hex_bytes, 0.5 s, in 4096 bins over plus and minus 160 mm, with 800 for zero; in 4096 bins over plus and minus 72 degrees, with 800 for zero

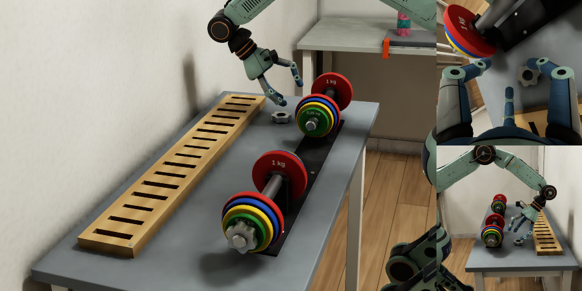R 153 558 1515, 64 76 -10, -77 63 -11, 69, tips 0 -43 147, 37 21 146, -37 22 146. Base. Camera 635, -3 42 91, 100 6 0

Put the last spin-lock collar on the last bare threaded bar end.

84D8A082882877F898824800800800800800800800800800800800800
